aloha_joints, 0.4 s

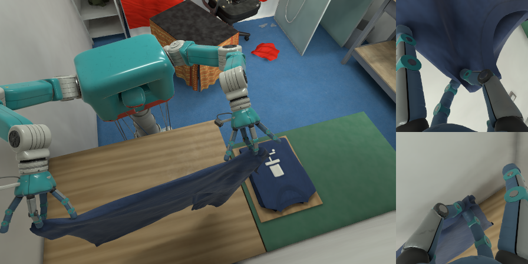R joints 133 66 -108 81 -101 65 50, 640 -350 531, 81 -28 -51, -55 -5 -84, 0, tips 0 -4 123, 75 0 122, 0 9 123, -76 0 121. L joints 108 52 -64 61 -107 67 -150, 704 242 533, 84 -9 -53, -52 7 -85, 0, tips 0 5 122, 85 0 118, 0 -9 124, -85 0 118. Torso joints 414. Base. Camera 890 -30 1132, -45 22 -86, 43 90 0
[1.890, 0.901, -1.115, 1.066, -1.871, 1.170, -2.620, 0.00, 0.000, 0.005, 0.122, 0.085, 0.000, 0.118, 0.000, -0.009, 0.124, -0.085, 0.000, 0.118, 2.326, 1.151, -1.892, 1.407, -1.767, 1.129, 0.866, 0.00, 0.000, -0.004, 0.123, 0.075, 0.000, 0.122, 0.000, 0.009, 0.123, -0.076, 0.000, 0.121, 0.414, 0.000, 0.000, 0.000]

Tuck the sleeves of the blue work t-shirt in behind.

[1.892, 0.900, -1.114, 1.060, -1.870, 1.170, -2.623, 0.00, 0.000, -0.025, 0.096, 0.085, 0.000, 0.118, 0.000, 0.032, 0.080, -0.085, 0.000, 0.117, 2.325, 1.155, -1.890, 1.409, -1.771, 1.124, 0.869, 0.00, 0.000, 0.027, 0.094, 0.075, 0.000, 0.122, 0.000, -0.032, 0.080, -0.075, 0.000, 0.122, 0.414, 0.000, 0.000, 0.001]
